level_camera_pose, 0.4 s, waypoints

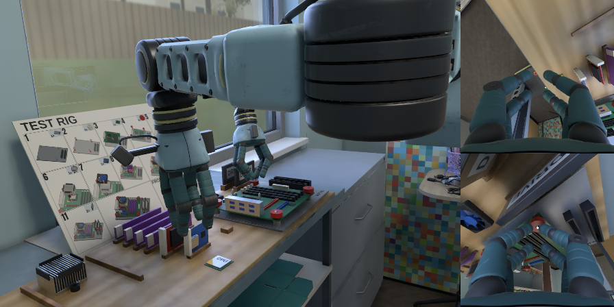R 51 275 964, 10 94 -33, 95 1 32, 8, tips 18 -14 131, 19 10 129, -19 14 131, -19 -14 131. L -68 208 511, 7 100 2, -40 1 92, 18, tips 18 17 131, 19 -17 131, -19 -17 131, -19 17 131. Base. Camera 342, -1 22 98, 100 5 0
R513569491510594467595501532008t500500500i500500500m500500500r500500500 L483552378507600502460501592018t500500500i500500500m500500500r500500500 B500500500

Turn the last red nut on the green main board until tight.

R510570491473593475568500427023i500515506m500500501r500501500 L483552378506600502460501592018i500499501m500499500
